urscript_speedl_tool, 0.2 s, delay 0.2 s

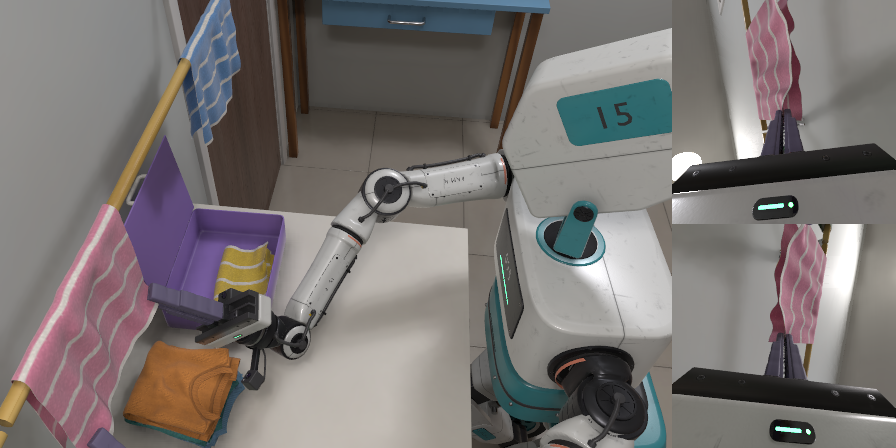R -258 717 514, -67 -72 -18, 74 -67 -9, 3. L -279 711 298, -58 -74 34, -76 64 10, 4. Base. Camera 1054, 0 74 67, 100 0 0

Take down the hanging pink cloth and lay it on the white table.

speedl(in_tool([0.000, 0.000, 0.000, 0.00, 0.00, 0.00]), a=5) # right
rq_move(255) # right
speedl(in_tool([0.002, -0.002, 0.000, 0.00, 0.00, 0.00]), a=5) # left
rq_move(254) # left
set_base([0.000, 0.000, 0.00])
